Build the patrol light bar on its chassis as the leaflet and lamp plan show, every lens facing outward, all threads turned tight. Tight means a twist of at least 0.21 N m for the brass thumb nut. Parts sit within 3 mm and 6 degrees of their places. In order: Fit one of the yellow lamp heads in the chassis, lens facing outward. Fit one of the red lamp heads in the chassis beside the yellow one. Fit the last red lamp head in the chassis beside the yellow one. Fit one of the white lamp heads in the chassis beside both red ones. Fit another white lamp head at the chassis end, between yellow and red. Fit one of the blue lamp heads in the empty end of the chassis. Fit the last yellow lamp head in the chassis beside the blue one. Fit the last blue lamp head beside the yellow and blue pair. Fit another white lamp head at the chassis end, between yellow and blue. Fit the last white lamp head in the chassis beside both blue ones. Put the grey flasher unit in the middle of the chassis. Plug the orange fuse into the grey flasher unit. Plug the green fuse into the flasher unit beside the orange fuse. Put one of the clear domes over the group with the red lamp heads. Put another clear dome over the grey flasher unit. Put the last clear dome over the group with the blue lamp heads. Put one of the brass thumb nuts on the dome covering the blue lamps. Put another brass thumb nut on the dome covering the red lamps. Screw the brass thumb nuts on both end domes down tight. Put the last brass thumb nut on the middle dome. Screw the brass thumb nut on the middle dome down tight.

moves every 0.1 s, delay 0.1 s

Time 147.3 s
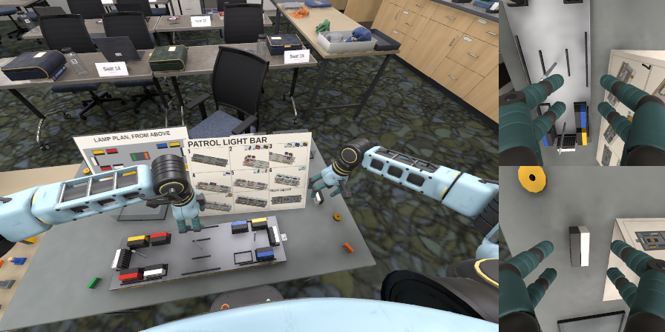C553 R569655339486599499402486490056t519465631i519537631m481536631r481463631e613573277 L459633303500600500491500600040t519528631i519472631m481472631r481528631e390571270

R499521498t500512500i500488500m500488500r500512500
R499521498t500512500i500488500m500488500r500512500
R499516499t500512500i500488500m500487500r500512500
R499509499t500502499i500497499m500496499r500503499
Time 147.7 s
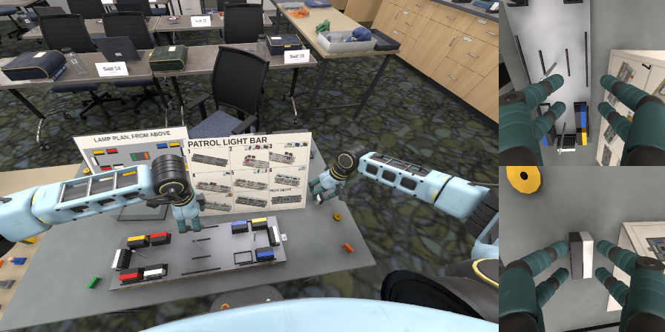C553 R569661338486599498401486490027t519480631i519523631m481522631r481477631e611576278 L459633303500600500491500600040t519528631i519472631m481472631r481528631e390571270

Rt500505498i500491497m500491497r500509497
Rt500510496i500484494m500484493r500515494
R500501499t500512496i500481493m500481493r500518493
hold
Rr500517494
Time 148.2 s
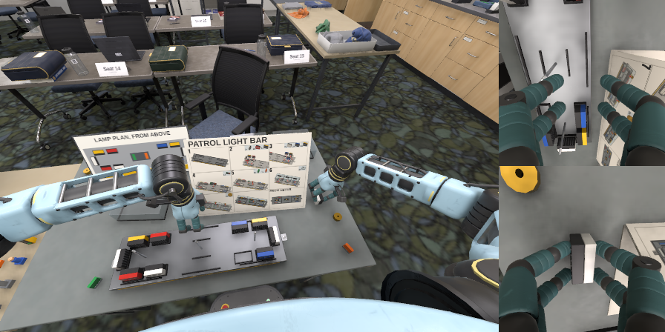C553 R569663339486599499401486490021t519483630i519520630m481518631r481481630e611577278 L459633304500600500491500600040t519528631i519472631m481472631r481528631e390571270

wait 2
R500493499
R500483499
R500464499
R498448498
R494437494500497500500
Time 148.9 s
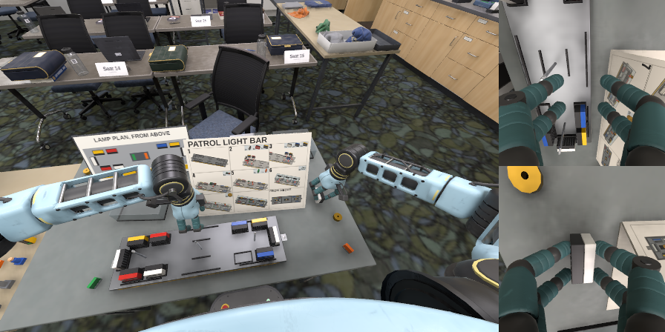C553 R569658338486599499401486490021t519482630i519519630m481518631r481481630e612575277 L459633303500600500491500600040t519528631i519472631m481472631r481528631e390571269

R487435489500492499500
R474444480500484499500
R460455470500475498500
R448468460501467498500
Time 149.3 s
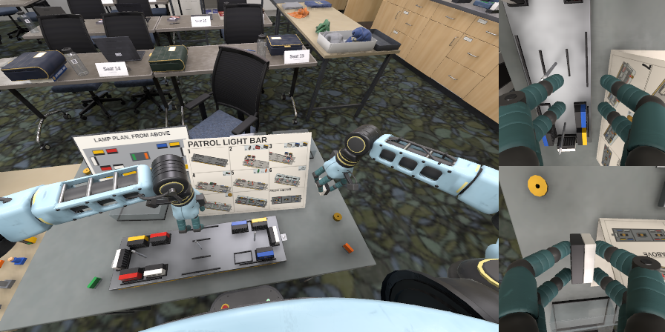C553 R565638336487599499402487483021t519482630i519519630m481518631r481481630e616568275 L459633303500600500491500600040t519528631i519472631m481472631r481528631e390571270

R439477454501461498500
R434483450500459498500
R432486449500457498500e473519530
R432490448499457499500e465522534
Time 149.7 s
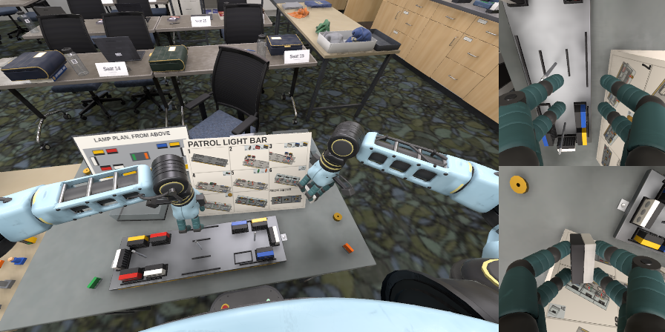C553 R547629322491599495416490446021t519482630i519519630m481518631r481481630e613570279 L459633303500600500491500600040t519528631i519472631m481472631r481528631e390571270

R432495448499457499500e457525536
R432501448498457500500e449527536
R433506448498457500500
R434510449498457501500
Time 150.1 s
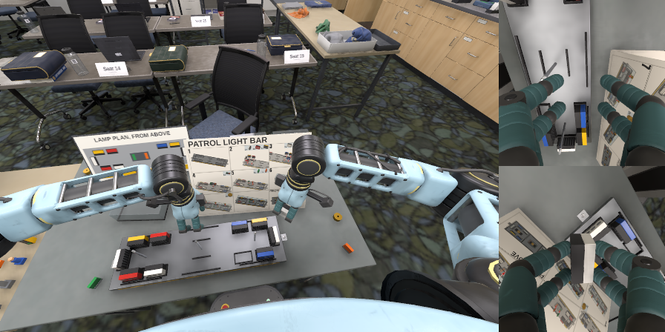C553 R524627306496600491452490413021t519482630i519519630m481518631r481481630e600578291 L459633303500600500491500600040t519528631i519472631m481472631r481528631e390571270

R435513450498458501500
R443522456497463502500
R453531463497470502500
R468543474498480502500
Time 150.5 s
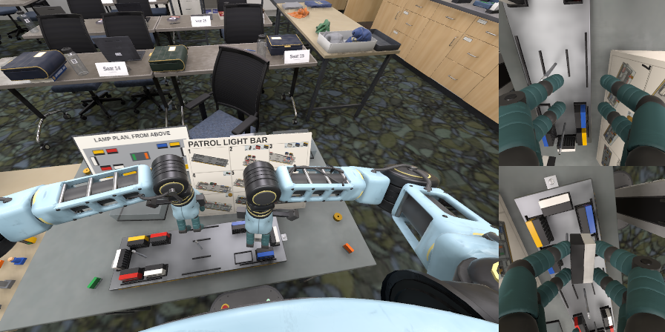C553 R503632289501599488497488401021t519482630i519519630m481518631r481481630e578586299 L459633303500600500491500600040t519528631i519472631m481472631r481528631e391571270

R482549484499488501500
R493545492
R498535497
R501521499
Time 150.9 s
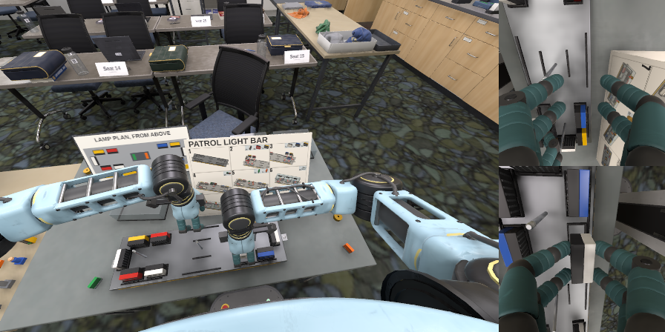C553 R495647283503599486516485402021t519482630i519519630m481518631r481481630e569592298 L459633303500600500491500600040t519528631i519472631m481472631r481528631e391571270

hold
R501503500
hold
hold
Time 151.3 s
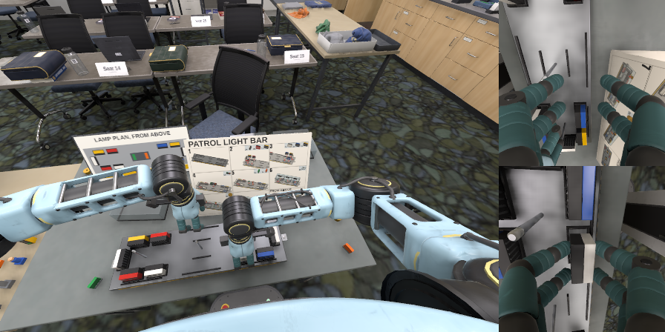C553 R494652283503599486517486402021t519482630i519519630m481518631r481481630e569594297 L459633303500600500491500600040t519528631i519472631m481472631r481528631e391571270

hold
R501501499501500501500
R502503498
R502505498
R502507498501500500500
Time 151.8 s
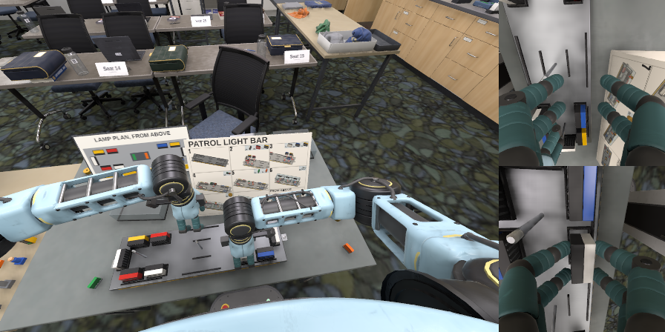C553 R495653283502599487517487402021t519482630i519519630m481518631r481481630e569594297 L459633303500600500491500600040t519528631i519472631m481472631r481528631e391571270

R501509499
R501510499
R500509499
R501507499
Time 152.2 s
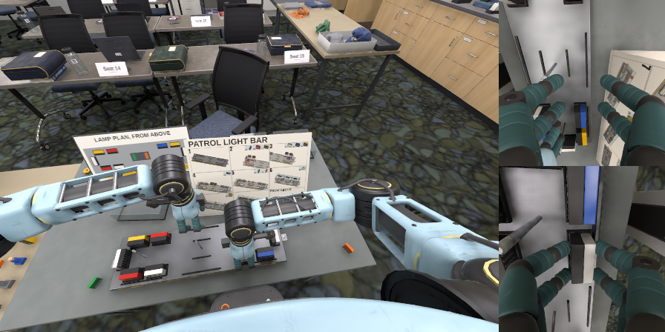C553 R495656283502599487517487402021t519482630i519519630m481518631r481481630e570595296 L459633303500600500491500600040t519528631i519472631m481472631r481528631e391571270

hold
hold
hold
Rt500506498i500491497m500491497r500509497 L497495501500501500500t500512500i500488500m500488500r500512500
Rt500501500i500501500m500501500r500501500 L493489503500502500500t500524500i500476500m500476500r500524500
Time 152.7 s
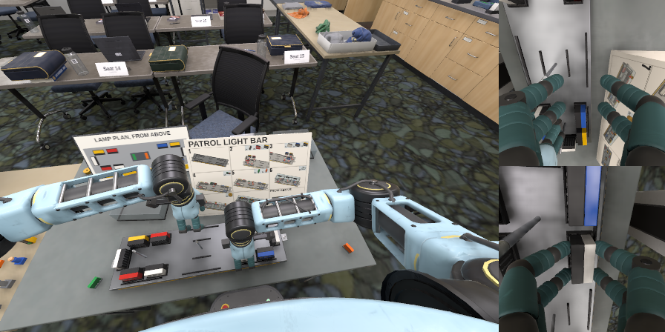C553 R495657283502599487517487402021t519482630i519519630m481518631r481481630e570595296 L459633303500600500491500600040t519528631i519472631m481472631r481528631e391571270

Rt500498500i500502500m500502500r500498500 L485478507500504500500t500533500i500466500m500466500r500534500
R501500499t500496500i500504500m500504500r500496500 L477467510500506500500t500527500i500472500m500472500r500528500e487479492
R501496499t500492500i500506500m500507500r500493500 L470458513500507500500t500515499i500482499m500482499
R500488499t500492500i500506500m500507500r500493500 L465452514500508500500
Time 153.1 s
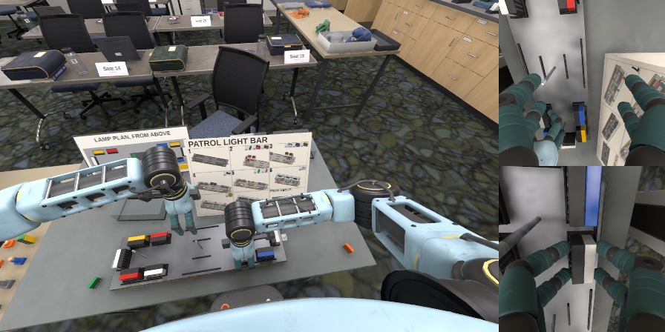C553 R495657283502599487517487402026t519480630i519522631m481521631r481479630e570595296 L454627306500600500494500600102t519560632i519442632m481442632r481558632e388567268

R500472499i500504500m500505500 L464449515499508500500
R500457499m500502500 L462447516499509500500
R501441499t500500501 L462447517500509501500
R501431499 L463447517500509501500
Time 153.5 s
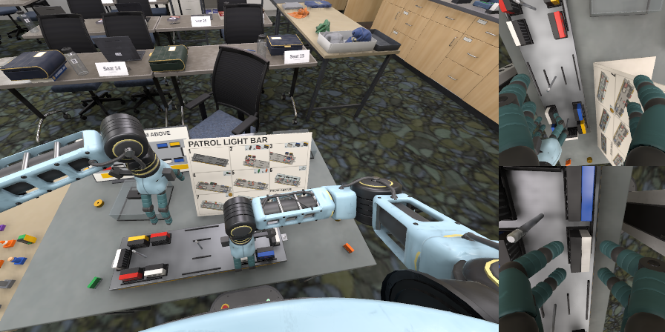C553 R495650283502599488516487402039t519472630i519527631m481527631r481473631e570593297 L443611311501600500504500600112t519565631i519434631m481434631r481565631e383559263

R501429499500499500500e493472520 L465451515500508501500
R501434499e492461524 L469455513500507500500
R501448499r500500501e493459523 L476465510500506500500
R501463499e495469516 L483475507
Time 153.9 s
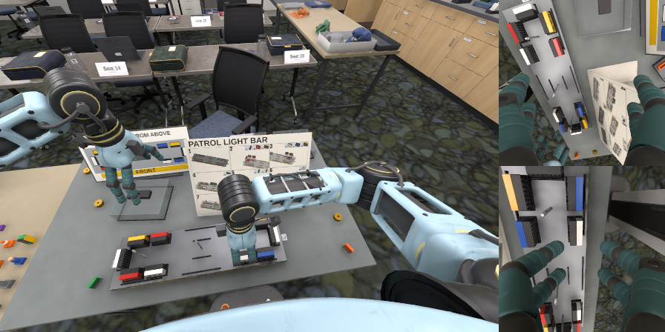C553 R495627283501599488517488402039t519473631i519528631m481527631r481472631e568585303 L430594316501600500514500599112t519565631i519434631m481434631r481565631e380553260

R501479499e497482509 L491486504500502501500
hold
hold
hold
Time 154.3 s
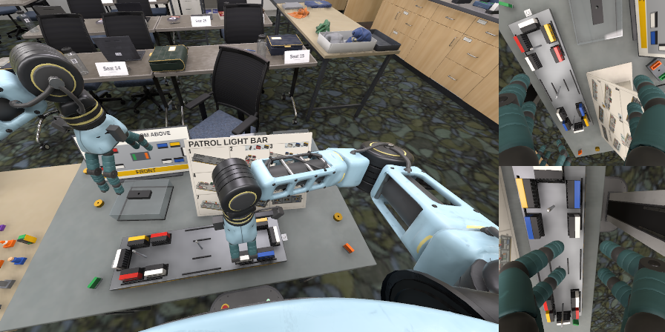C553 R495618283502599488517488402038t519473631i519528631m481527631r481472631e567576307 L426588318501600500517500599112t519565631i519434631m481434631r481565631e380551260

hold
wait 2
R502500498
L502500499
hold
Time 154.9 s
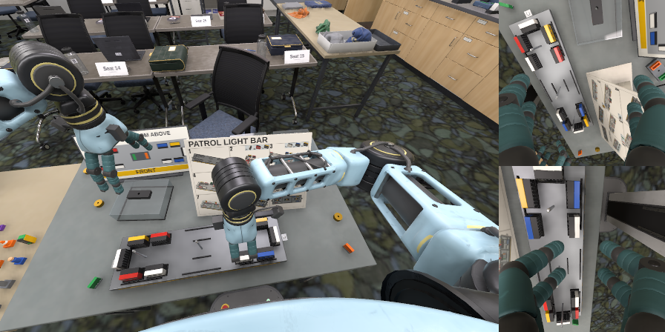C553 R495618282502599488517487402038t519473631i519528631m481527631r481472631e567576308 L426588319500600500517500599112t519565631i519434631m481434631r481565631e380551260

L502499498
hold
hold
hold
hold
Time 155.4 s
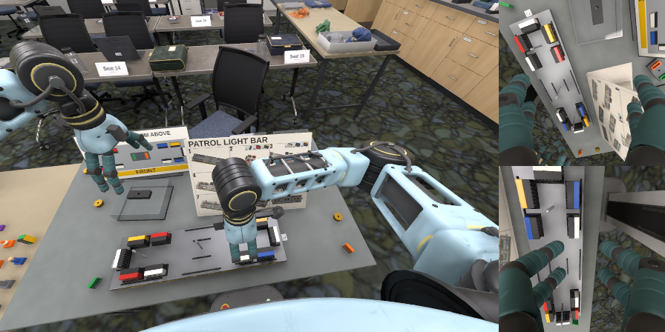C553 R495618282502599488517487402038t519473631i519528631m481527631r481472631e567576308 L426588318500600500517500599112t519565631i519434631m481434631r481565631e380551260

B501502494
B502506483
L501500500 B504511470
B506515458
